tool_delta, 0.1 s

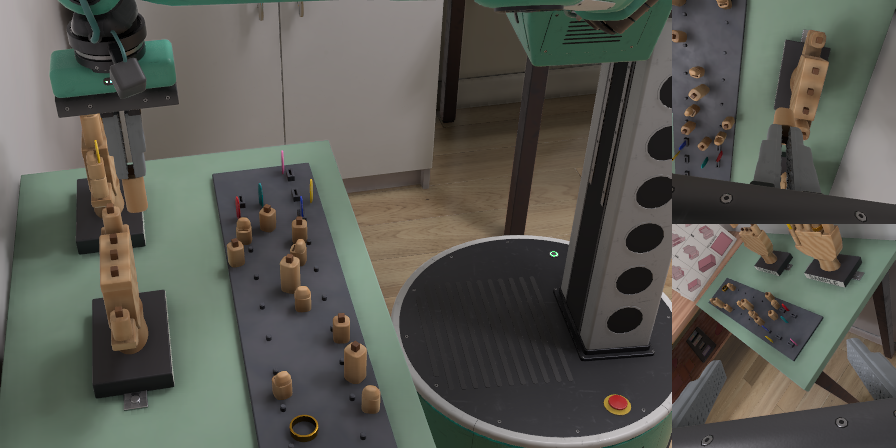R -66 526 1306, -24 55 -80, -80 36 49, 110. L -208 550 797, 1 100 -1, -98 1 -20, 6. Base. Camera 787, 0 62 79, 100 0 0

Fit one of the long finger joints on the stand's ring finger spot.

R500500500 L496524499499500500494 B500500500
